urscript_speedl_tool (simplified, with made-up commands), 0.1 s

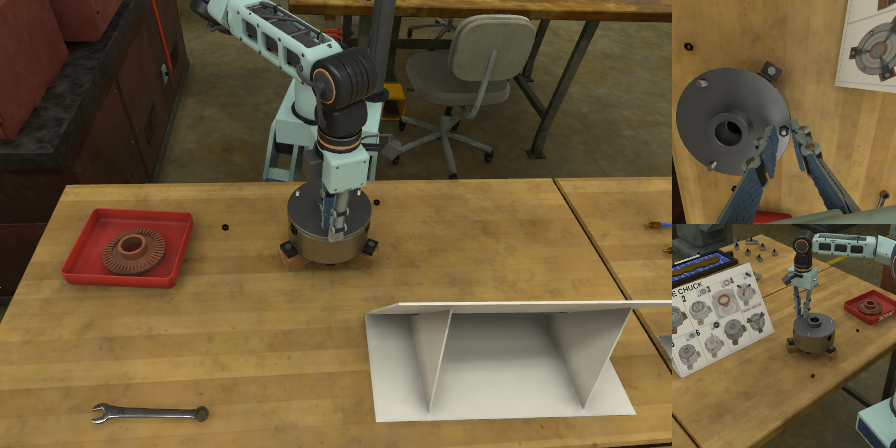R 26 581 545, 0 100 0, 37 0 -93, 20. Base. Camera 1583, 4 73 69, 100 -6 0

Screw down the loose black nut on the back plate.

speedl(in_tool([0.000, 0.000, 0.000, 0.00, 0.00, -1.95]), a=5)
rq_move(217)
set_base([0.000, 0.000, 0.00])
